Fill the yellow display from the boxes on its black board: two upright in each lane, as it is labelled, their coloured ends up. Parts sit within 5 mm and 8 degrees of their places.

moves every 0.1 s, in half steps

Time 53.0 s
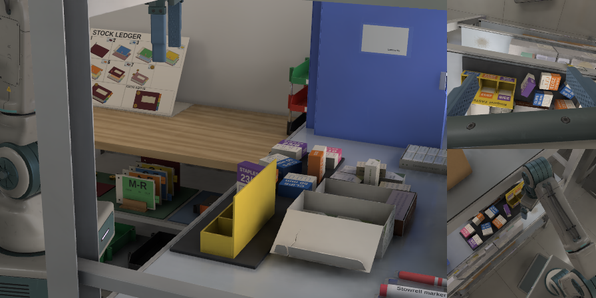C519 R479565543500600499513501599110e411536591

hold
B495500500
B483500500
B471500500
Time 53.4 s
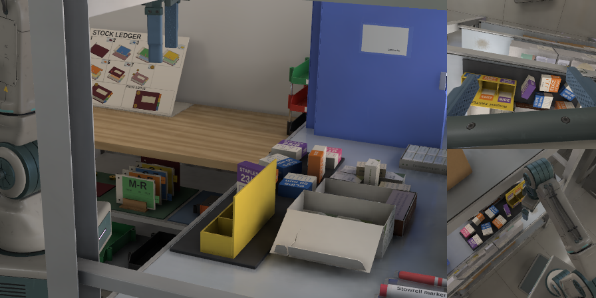C519 R478565543499600499513501599110e409536592

B468500500
B478500500
hold
hold
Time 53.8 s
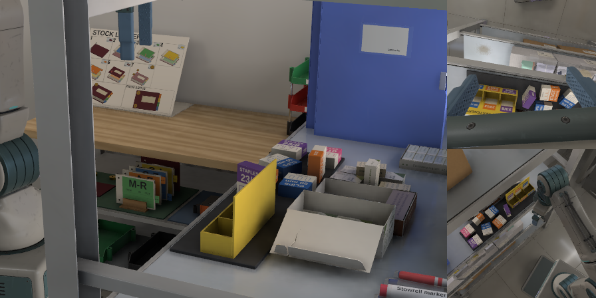C519 R467564545500600499513501599110e399536593

hold
hold
hold
hold
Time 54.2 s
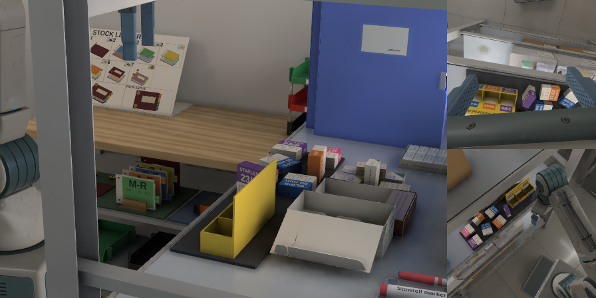C519 R468564545500600499513501599110e400536593

hold
hold
R509506513499492502500
R521514525496484503500
R532522539493474506500
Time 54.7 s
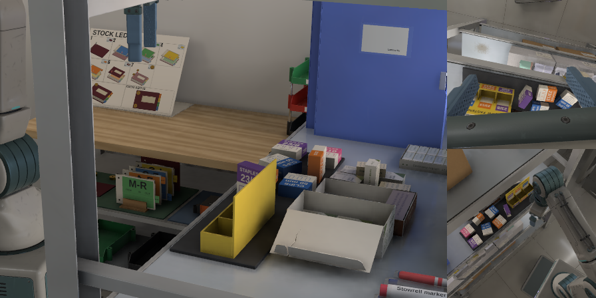C519 R470566547499600498508502600110e400536593

R537526548492466507500
R546532557489462508500
R551538561489460506500
R557544566487462505500
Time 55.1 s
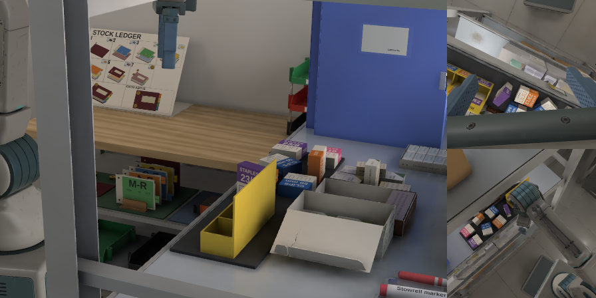C519 R479572558495599490482509598110e402536594

R560550570488462503460
R565554573487462500460
R567558573486462498463
R566560571484464497500
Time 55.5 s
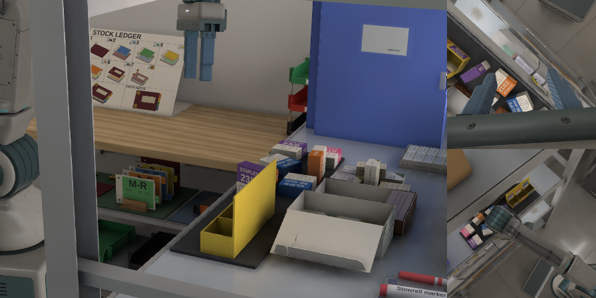C519 R492583572498598480456517588062e406537595

R570562568484464497500
R571564564485462495500
R575566562486460496500
R576566560490460498500
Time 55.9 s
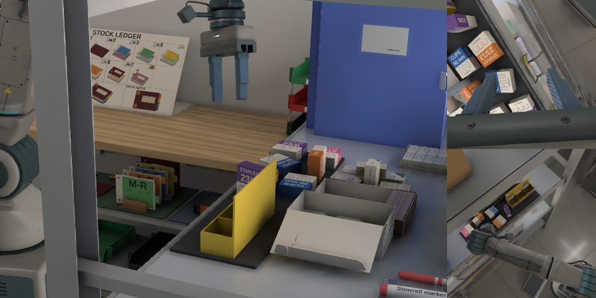C519 R505595584505595470438527574062e415538596

R579568557495462502500
R579564552500466509500
R578556545505470513500
R579548539512476521500
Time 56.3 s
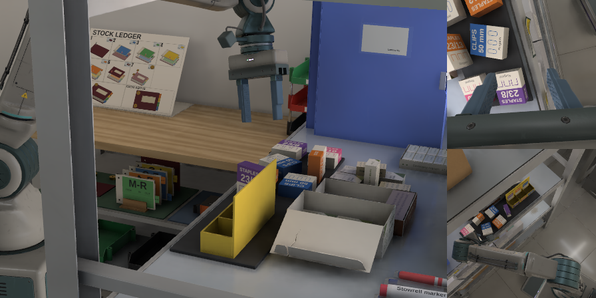C519 R523609597509595470418524552062e432544596

R573542532517480526500
R560532523517486526500
R542520515514490522500
R520508509508494515500
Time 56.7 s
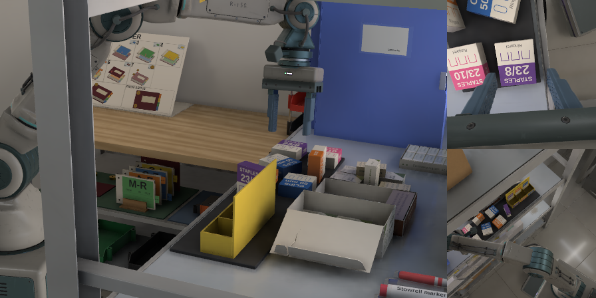C519 R535616602496598480411506545062e452556594

R509504504
R502500501502500501500
hold
hold
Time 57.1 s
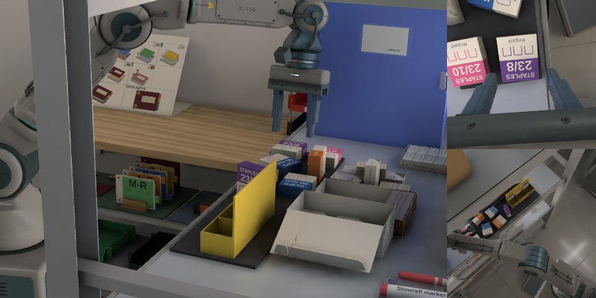C519 R537617603492598483410500544062e455558594

hold
R503518504
R506536505
R505542503499498502500
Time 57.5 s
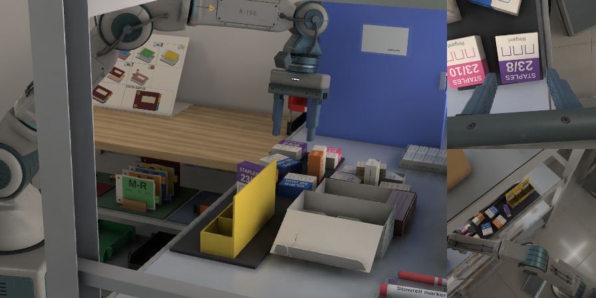C519 R537620603492598483410500544062e456558594

R502534496
R498522495500500500500
R497512496
hold
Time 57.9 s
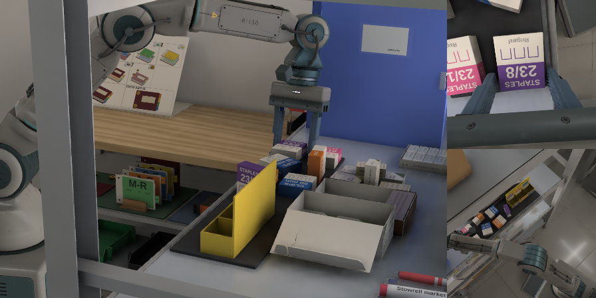C519 R537625602491598483410500543062e456559594

hold
hold
R500500500500500500494
hold
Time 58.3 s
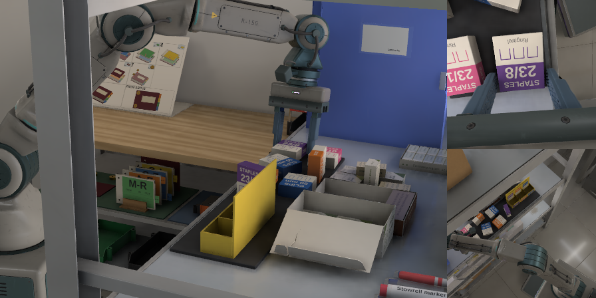C519 R537625602492598483410500543056e456559594

hold
R500500500500500500494
hold
R500500500500500500496
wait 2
R500492500
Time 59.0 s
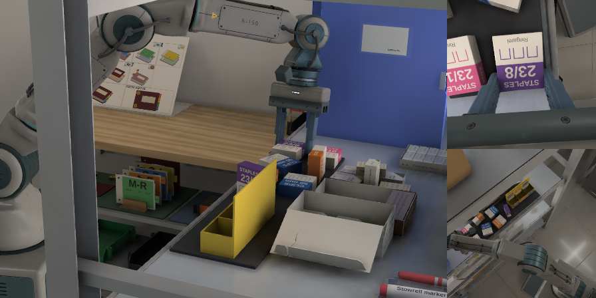C519 R537625602491598483410500543052e456559594

R500480500
R496464503497502492504
R494454508492508479500
R486448511489512466500
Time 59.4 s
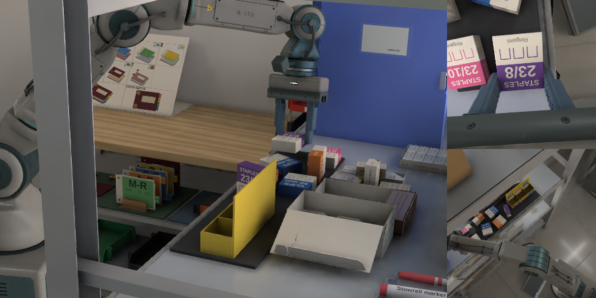C519 R537620603497598481411506545051e452556595

R481448507488516464500
R478454494493518464500
R477462478498520466500
R476466462504520467500
